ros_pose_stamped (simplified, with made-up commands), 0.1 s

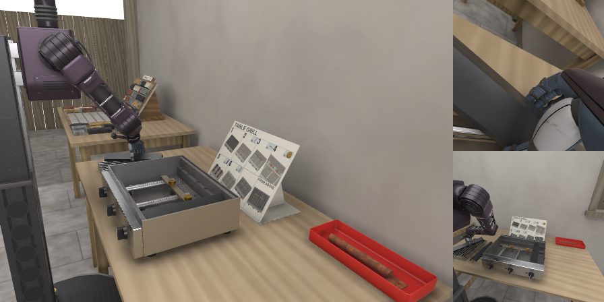R 360 243 25, -1 -1 -100, 45 89 -1, 53, tips 13 7 105, 18 73 105, 3 73 105, -11 73 102, -23 70 92. Base. Camera 2 -1234 537, 49 82 -31, 86 -51 3
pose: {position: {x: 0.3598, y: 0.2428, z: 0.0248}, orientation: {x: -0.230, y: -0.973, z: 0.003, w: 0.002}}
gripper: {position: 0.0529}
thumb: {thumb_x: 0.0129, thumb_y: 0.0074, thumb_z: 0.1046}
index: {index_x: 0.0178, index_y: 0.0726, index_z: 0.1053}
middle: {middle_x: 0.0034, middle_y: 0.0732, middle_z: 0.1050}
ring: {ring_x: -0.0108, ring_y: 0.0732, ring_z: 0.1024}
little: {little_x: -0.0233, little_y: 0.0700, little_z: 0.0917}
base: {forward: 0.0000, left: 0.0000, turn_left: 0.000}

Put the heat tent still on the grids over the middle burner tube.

pose: {position: {x: 0.3599, y: 0.2433, z: 0.0248}, orientation: {x: -0.230, y: -0.973, z: 0.003, w: 0.002}}
gripper: {position: 0.0379}
thumb: {thumb_x: 0.0145, thumb_y: 0.0316, thumb_z: 0.1005}
index: {index_x: 0.0168, index_y: 0.0588, index_z: 0.1043}
middle: {middle_x: 0.0035, middle_y: 0.0642, middle_z: 0.1040}
ring: {ring_x: -0.0106, ring_y: 0.0706, ring_z: 0.1024}
little: {little_x: -0.0233, little_y: 0.0683, little_z: 0.0917}
